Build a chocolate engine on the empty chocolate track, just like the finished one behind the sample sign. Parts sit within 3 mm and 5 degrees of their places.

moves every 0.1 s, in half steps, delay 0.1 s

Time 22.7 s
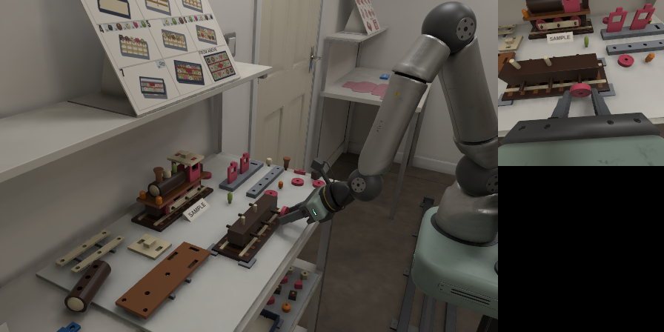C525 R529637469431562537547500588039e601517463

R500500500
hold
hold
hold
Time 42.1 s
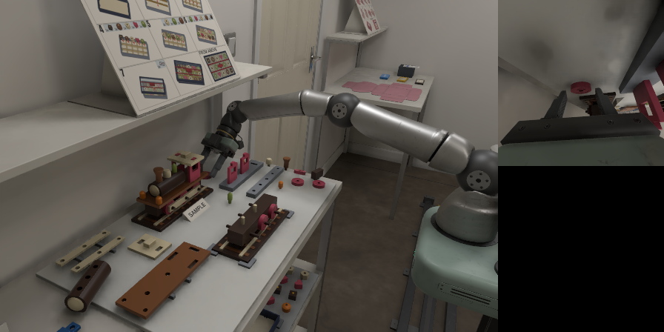C525 R470640536457571444579500439055e572580524

hold
hold
R500500500498500500479
hold
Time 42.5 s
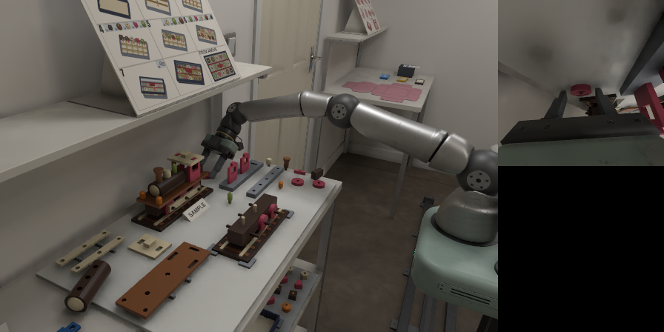C525 R470641535457571444579500439050e572581523

R500502500500500500500
hold
hold
hold
R500494500
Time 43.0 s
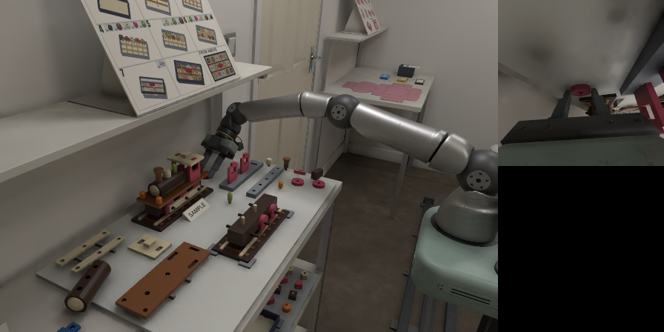C525 R470641535457571444579500439039e572581524

R500484498
R503466495500500502500
R509450488497498503500
R523436466492492508500
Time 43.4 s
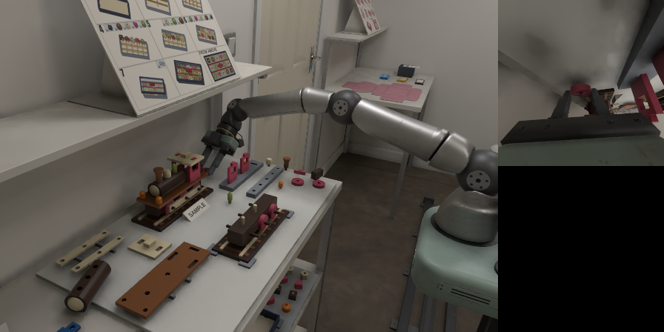C525 R470638535456570444579500439039e572578523

R539432444489486512500
R551436426491484512500
R557448419494482509500
R560460414497478503500
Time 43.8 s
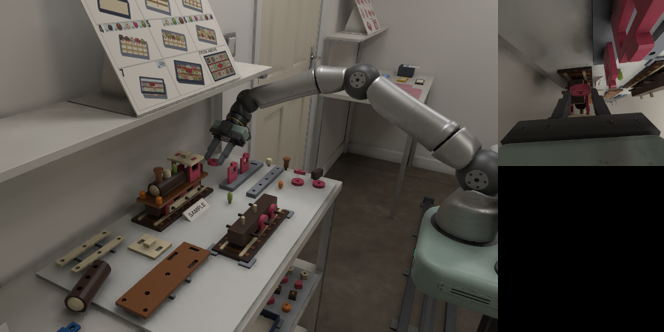C525 R479623521457562435585504447039e581559523

R561468412501476502500
R561474410504474501500
R563480411509472498500
R561486410513472497500
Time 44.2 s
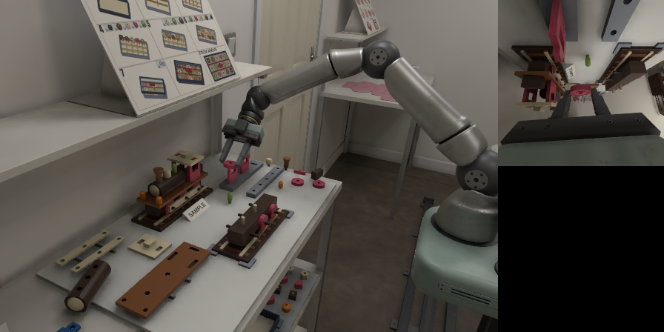C525 R493616502468563429593506463039e589543518

R562492408516470496500
R560498414519470497500
R557500417521470497500
R554502423523470497500e518464453
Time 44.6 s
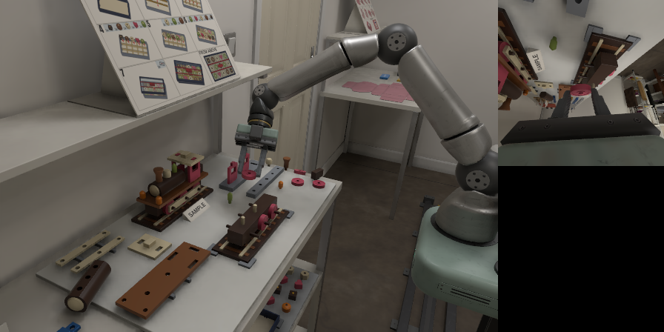C525 R506615483484573433599508485039e594531507

R548506429525470500500
R542508436527472500500
R538510439526474502500
R534512445526474502500
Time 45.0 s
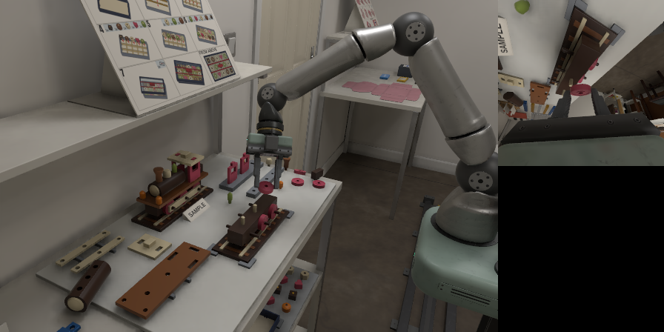C525 R516616467497584446599508508039e597524496

R531512450528474505500
R526512453528476505500
R523514456527476507500
R520516460527476509500
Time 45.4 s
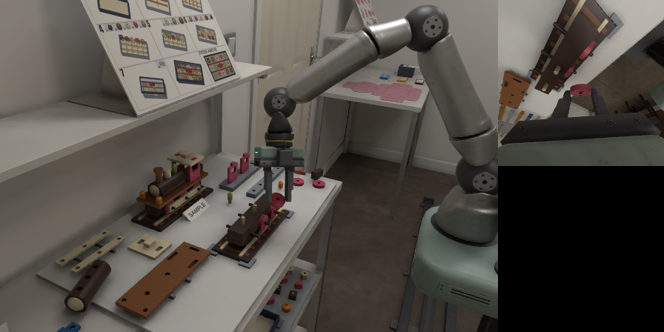C525 R523619456503594465596508529039e599520486

R517514463529478509500
R514516468528478511500
R512516470528478513500
R509516473528478513500
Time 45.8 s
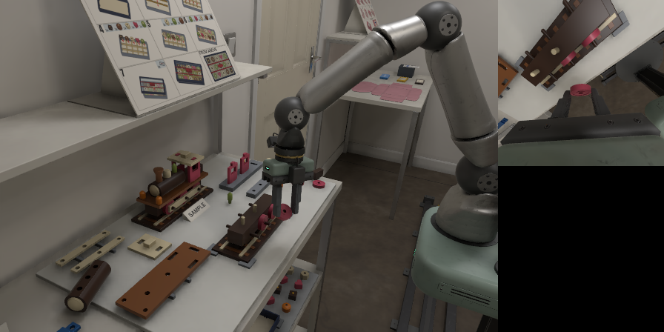C525 R526623449499599486588507547039e601517476

R504516476528478513500
R501516480527480515500
R498516481527480517500
R494516482526480519500
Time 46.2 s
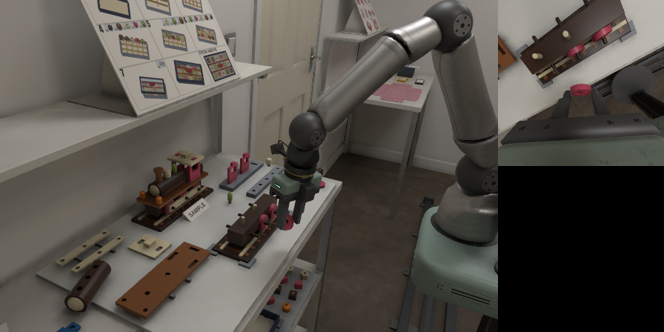C525 R527626444491600503580505560039e602516468

R491518485524480520500
R490518489524480520500
R487516493524480520500
R483516496523480522500
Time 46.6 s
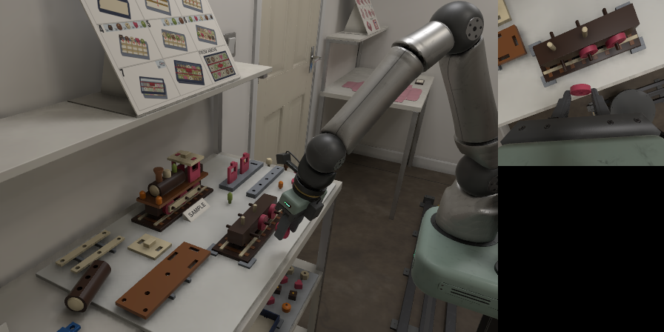C525 R525630441475595519569504572039e603516459

R478516499523482524500
R475516502522482526500
R472516503520482526500
R473516508519482525500
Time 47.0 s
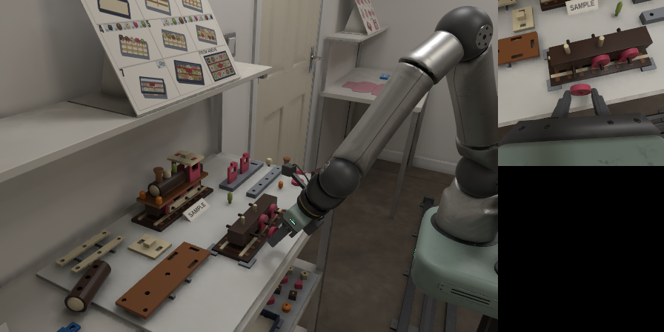C525 R521633440455584529557502582039e603518450

R473514508515484522500
R480510505510488517500
R486504505505494512500
R493502502503498505500
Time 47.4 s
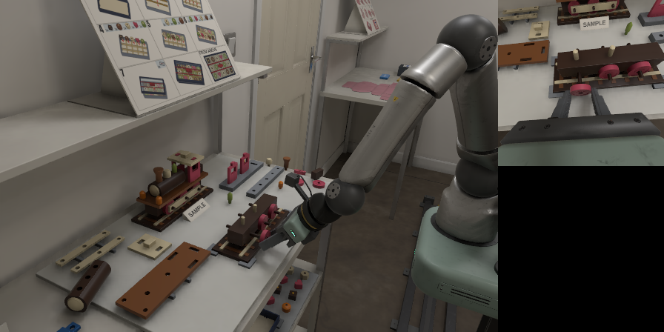C525 R515637442438572532547500589039e601521442

R498500501
hold
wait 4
R498500501
R497502503
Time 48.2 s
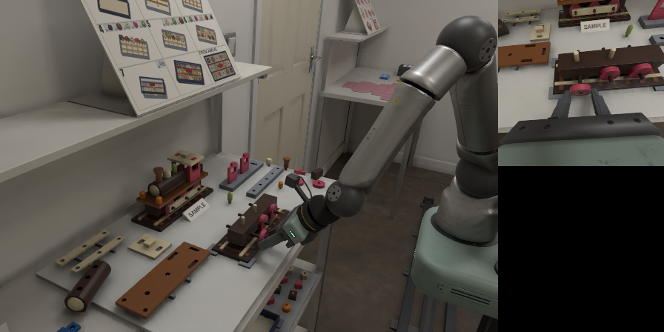C525 R515637442437571532546500589039e601522441

R495502503
R493502504
R490500506
R490500506
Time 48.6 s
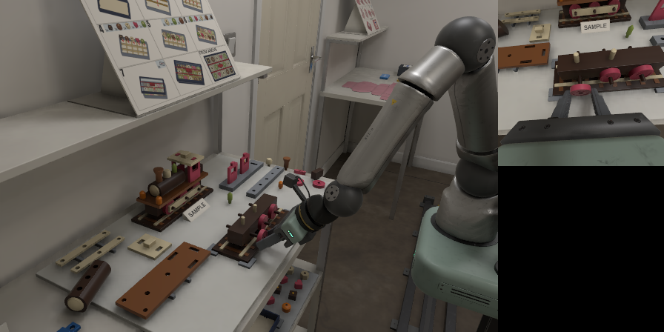C525 R513637443437571532546500589039e600522441

R486500507
R481500510501500502500
R481500510
R484500508
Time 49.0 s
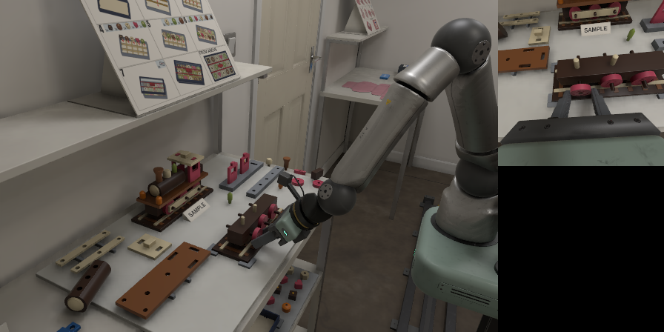C525 R510637444437571533546500589039e599523441

R490500506
R495500503
hold
hold
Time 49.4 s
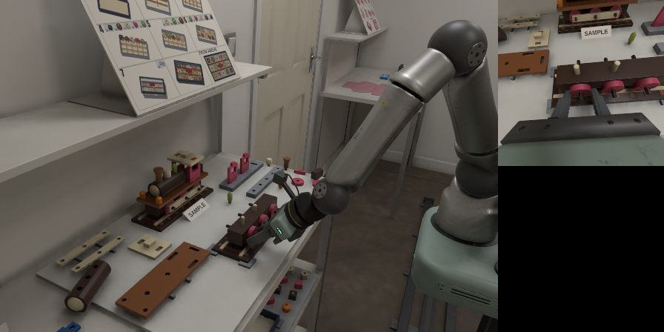C525 R508637446437570533546500589039e597524442

hold
R500500500500500500510
hold
hold
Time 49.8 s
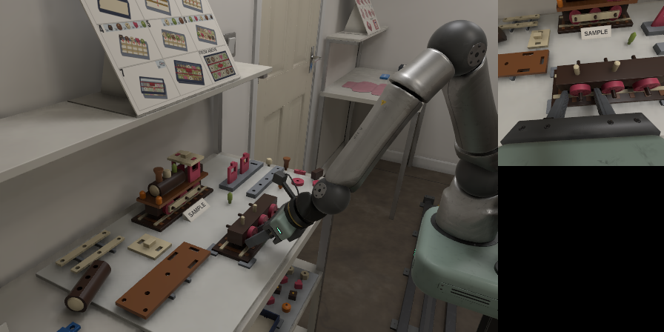C525 R508637446437570533546500589049e597524442

hold
hold
hold
hold
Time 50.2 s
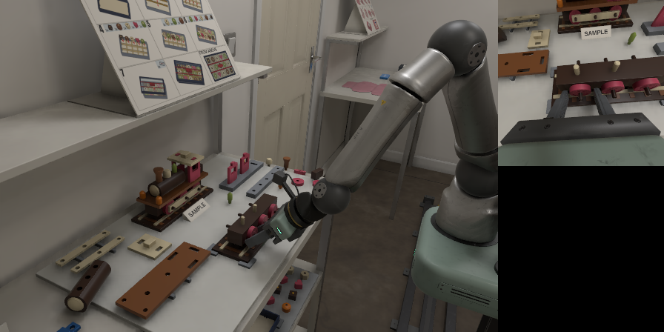C525 R508637446437570533546500589049e597524442

hold
hold
R502494499
R505488497
R512478495
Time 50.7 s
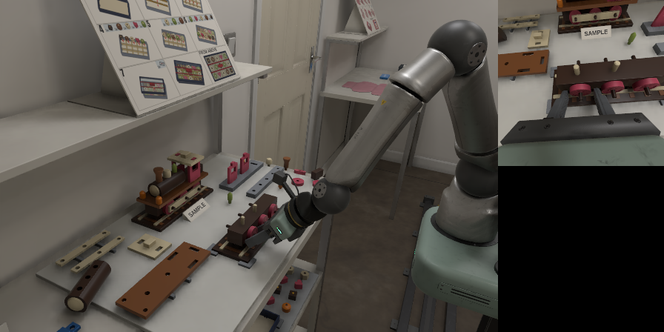C525 R508636446437570533546500589049e598523442

R515470491
R519462490
R516460492
R507468498
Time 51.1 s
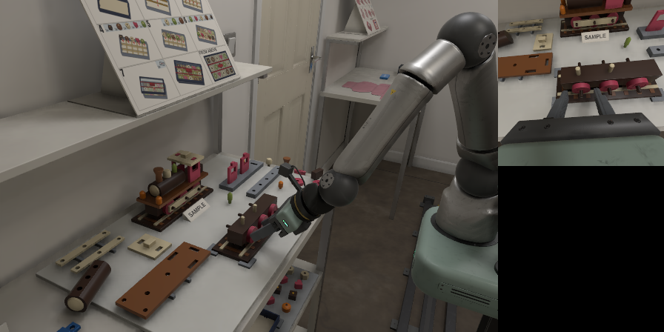C525 R511631444437570533546500589049e603519444

R495478503
R493488504
hold
hold
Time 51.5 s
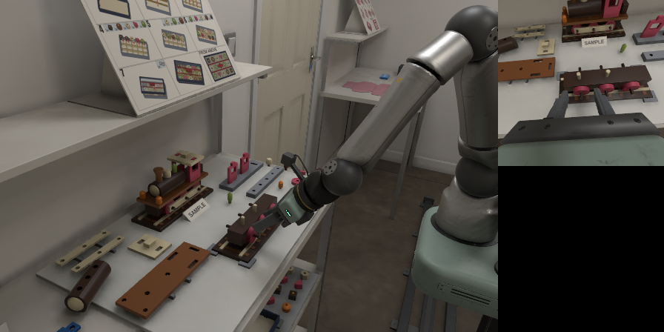C525 R511625444437570533546500589049e606517446

B500502500
B500508500
B500520500
B500534500
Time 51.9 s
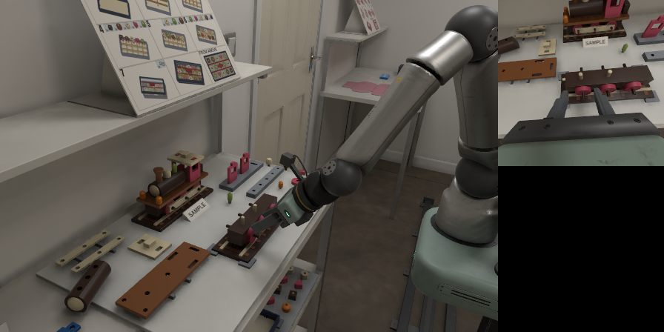C525 R510625442437570533546500589049e605517445

B500546500
B500555499
B500559499
B500560500
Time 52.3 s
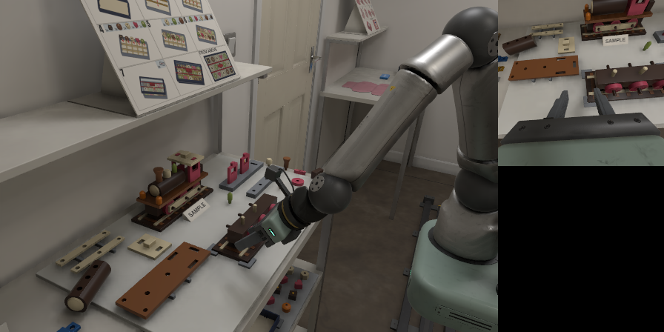C525 R500625423437570533546500589049e597517429

B500557500
B500550500
B500540500
B500528499
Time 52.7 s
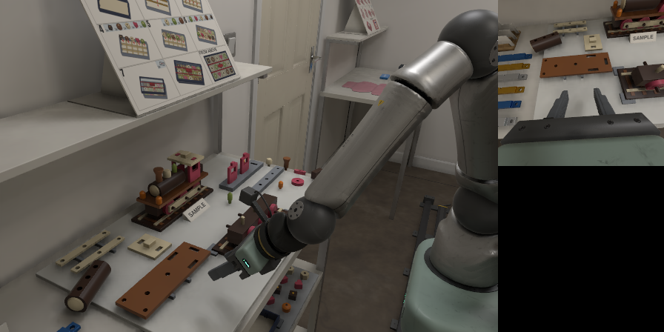C525 R489625402437570533546500589049e585517407

B500514499
hold
hold
hold
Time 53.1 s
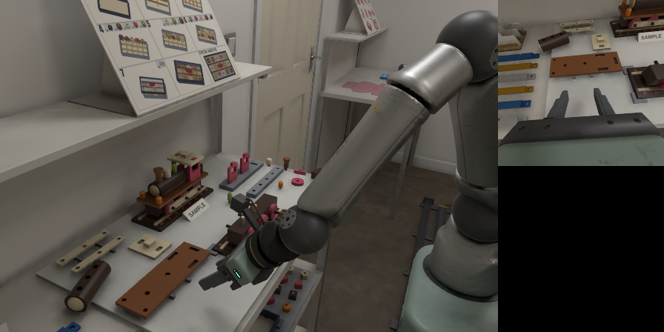C525 R487625397437570533547500588049e581517400

hold
hold
R504496507500504500500
R509490521500510500500
R518482544500520500500
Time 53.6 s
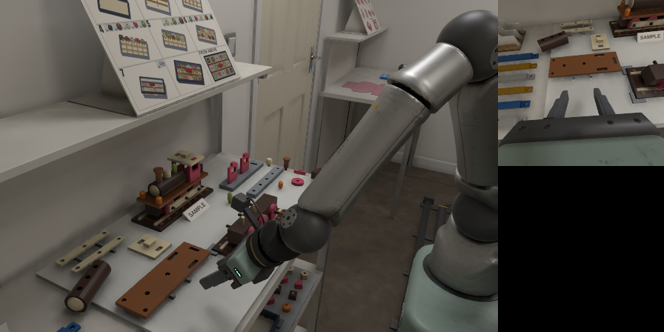C525 R487625398437570534548500588049e582517400

R527478566501526502500
R536478587501530502500
R541480601502532500505
R542484605502530500500
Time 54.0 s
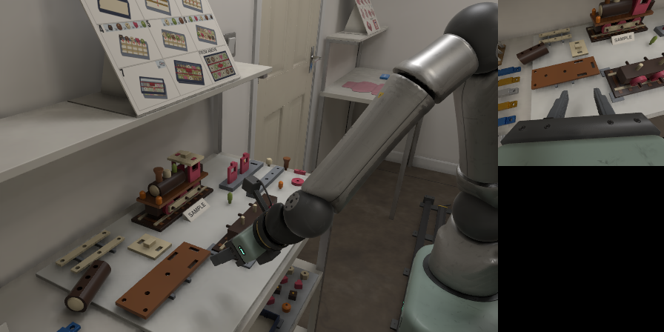C525 R493620412444569545563500578049e586514404

R545486604502528500500
R545488604502526500500
R545492604502526500500
R543494603502526500500
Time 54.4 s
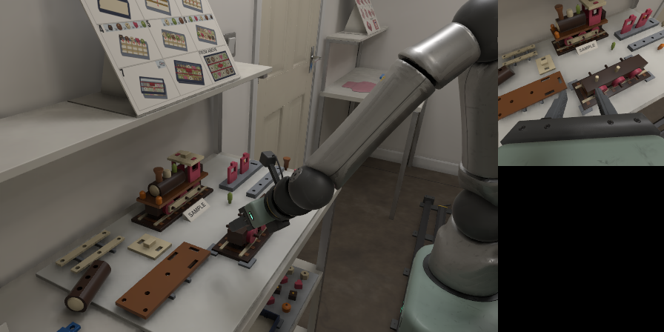C525 R501617432453569556576500565054e591511411

R543494603502524500500
R545496604502524500500
R545498602502524500500
R543500601502522500500
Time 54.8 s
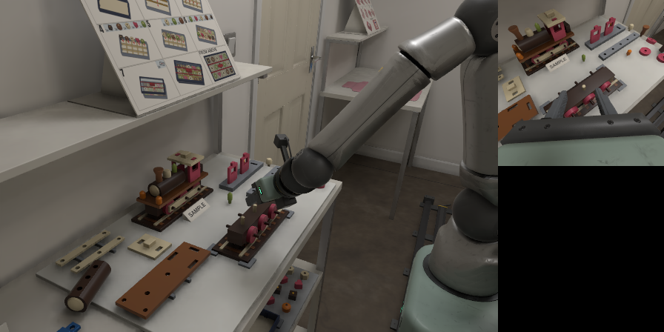C525 R512616458465568565588500547054e594510416

R545502604502522500500
R545504602502524500500
R545504602502524500500
R545506602502524500500
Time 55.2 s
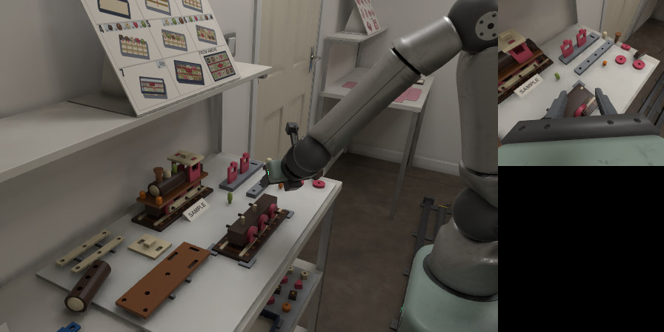C525 R521616478475567570594500533054e593510420

R545508602502524500500
R544510599502524500500
R545512600502526500500e458518519
R546516598502530500500
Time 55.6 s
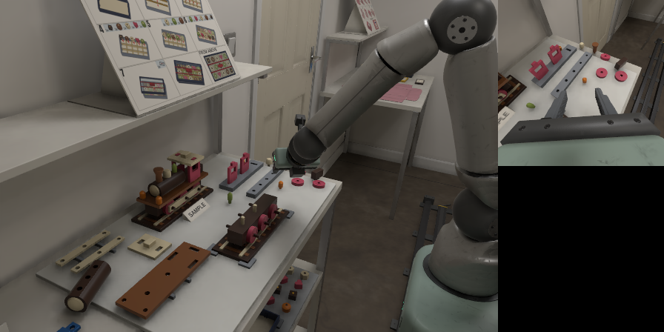C525 R532618503490566575599500513054e587512425

R544520595502532500500
R540524582502530500500
R532526563502528500500
R520520538502522499500
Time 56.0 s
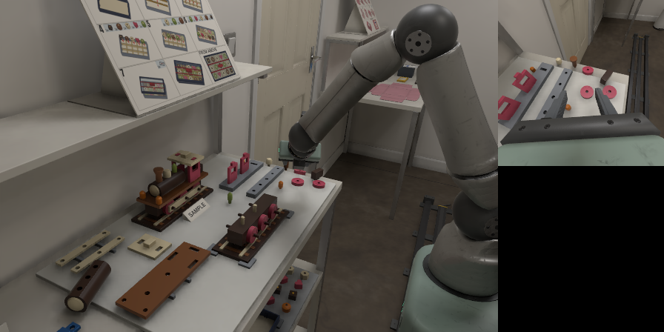C525 R541623524508565576599500490054e576518432

R510514519500514498500
R505506505500506500500
R501502502
hold
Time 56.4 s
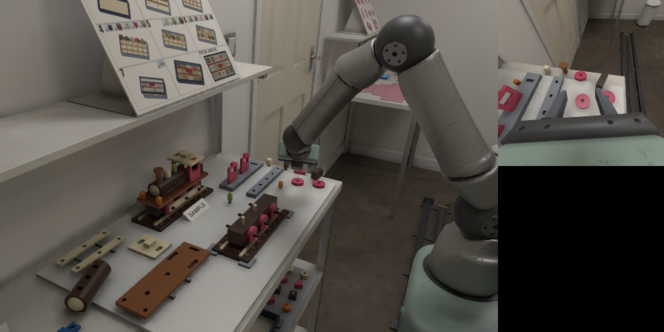C525 R544626529517564575598500478054e570522435

hold
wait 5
R501500502
hold
hold
